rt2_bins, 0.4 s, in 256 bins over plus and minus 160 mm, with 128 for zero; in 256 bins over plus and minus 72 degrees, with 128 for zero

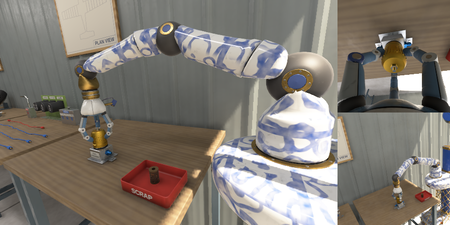R 675 68 947, -1 1 -100, -77 64 1, 47, tips 0 -31 145, 27 16 145, -27 17 146. Base. Camera 131 444 1171, 48 -84 -25, -87 -48 -8

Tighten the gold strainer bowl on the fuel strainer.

0 128 128 128 127 128 49 198 128 128 128 128 128 128 127 127 128 128 128 128
